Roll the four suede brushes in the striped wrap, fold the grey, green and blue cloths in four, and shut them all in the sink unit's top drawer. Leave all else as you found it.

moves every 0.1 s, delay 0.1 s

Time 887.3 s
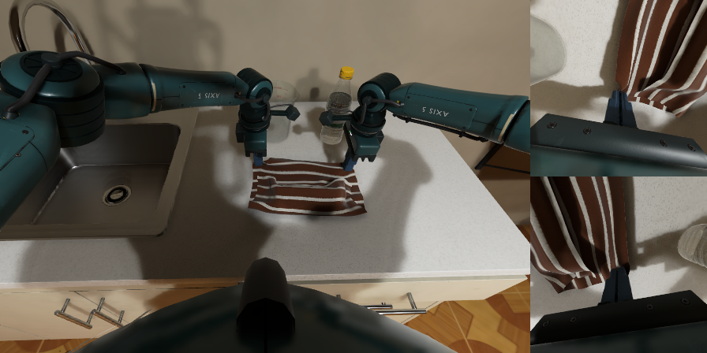C548 R555618365497600507499493600002e602548304 L497616370504599511500511401002e443539316 E500548

R500487494505500501500 L499486493503500499500
R500488493505500501500 L500487492504500499500
R500489492505500501500 L500489491505500499500
R500490492505500501500 L500490490505500499500
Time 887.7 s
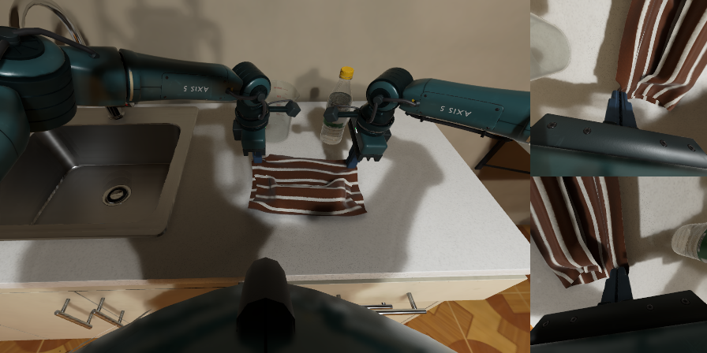C548 R555613362496599515500485599002e608545300 L497611366506598517500517401002e437533315 E500548

R500491491505500501500 L500491489504500500500
R500492490506500500500 L499491489504500500500
R500493489506500500500 L499492488505500499500
R500495489506500501500 L500494487506500499500
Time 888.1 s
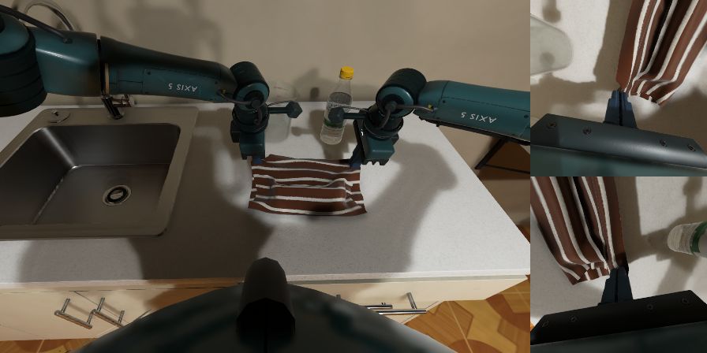C548 R555609358495597523500477597002e613544296 L497607361506597524501524403002e433528314 E500548

R500496489507500501500e511497489 L500496487506501499500
R500497488507500501500e512495488 L500498487507501499500
R499497488508499501500e512499487 L500498487508500499500
R499497488508499501500e511503487 L500498486508500499500
